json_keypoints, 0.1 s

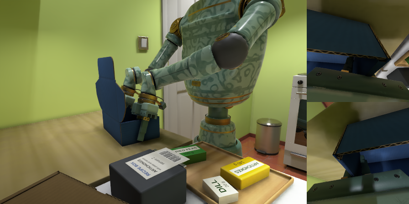R 491 -135 32, 39 -9 -92, 1 100 -9, 17. L 487 87 22, 36 14 -92, -4 99 13, 25. Base. Camera 743 677 279, -47 -86 -20, -88 48 -3
{"right": {"points": [444.3, -123.9, 142.1, 490.5, -152.9, 33.6, 490.9, -116.3, 30.2]}, "left": {"points": [443.5, 70.7, 132.7, 485.9, 109.6, 25.0, 487.5, 64.7, 19.0]}, "base": [0.0, 0.0, 0.000]}

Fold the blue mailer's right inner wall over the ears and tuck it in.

{"right": {"points": [445.2, -121.1, 126.6, 490.8, -152.0, 18.8, 491.6, -120.4, 14.8]}, "left": {"points": [443.1, 70.4, 124.4, 486.9, 110.1, 17.5, 488.8, 65.3, 11.2]}, "base": [0.0, 0.0, -0.001]}
